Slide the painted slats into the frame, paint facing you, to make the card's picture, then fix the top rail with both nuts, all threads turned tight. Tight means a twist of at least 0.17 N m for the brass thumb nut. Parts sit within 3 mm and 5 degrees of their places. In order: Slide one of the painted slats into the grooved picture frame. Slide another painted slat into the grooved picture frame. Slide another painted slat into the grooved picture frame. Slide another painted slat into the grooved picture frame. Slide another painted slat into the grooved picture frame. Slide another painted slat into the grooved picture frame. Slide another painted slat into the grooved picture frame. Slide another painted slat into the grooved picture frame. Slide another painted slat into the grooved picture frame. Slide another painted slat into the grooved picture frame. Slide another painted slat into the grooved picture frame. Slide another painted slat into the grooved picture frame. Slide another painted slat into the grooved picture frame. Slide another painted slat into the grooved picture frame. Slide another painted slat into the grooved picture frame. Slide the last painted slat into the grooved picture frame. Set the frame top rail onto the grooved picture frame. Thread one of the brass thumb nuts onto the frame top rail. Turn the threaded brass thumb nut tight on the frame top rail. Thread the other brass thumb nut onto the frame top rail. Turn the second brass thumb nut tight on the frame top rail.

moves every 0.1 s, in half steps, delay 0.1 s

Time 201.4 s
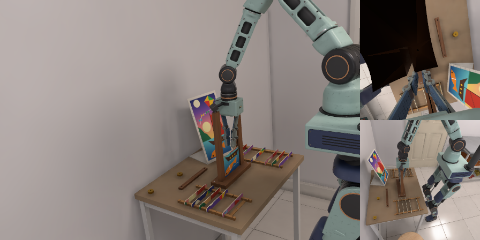C518 R535629568497600503421496562014e580484552

R583514481
R592530488498500499500
R591538508
R584542529497500496500
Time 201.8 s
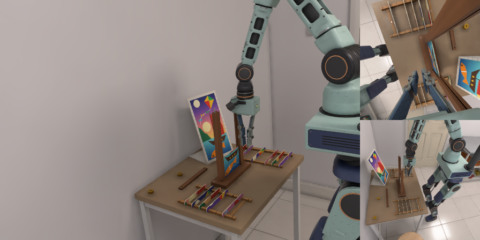C518 R552631564497600502421496562014e586480550

R579544547
R574546557
R569546562
R569548566499500497500
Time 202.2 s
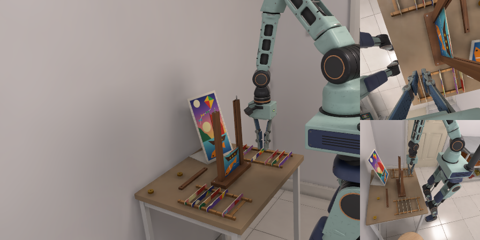C518 R569641573498600501421498562014e590485560

R565548569
R560548566
R546542549501500498500
R529534531
